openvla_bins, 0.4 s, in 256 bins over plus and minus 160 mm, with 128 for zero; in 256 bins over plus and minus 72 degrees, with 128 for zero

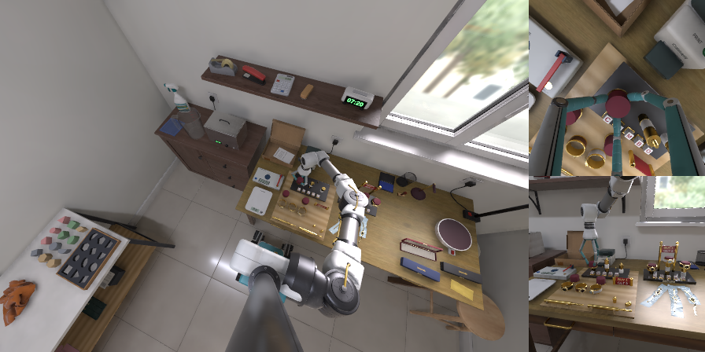R 260 28 1289, 0 42 91, 98 16 -8, 42, tips 0 -25 198, 25 14 199, -25 15 199. Base. Camera 1257, 0 -42 -91

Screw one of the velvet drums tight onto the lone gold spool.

128 127 128 128 159 194 40 128 128 128 128 128 128 128 128 128 128 128 128
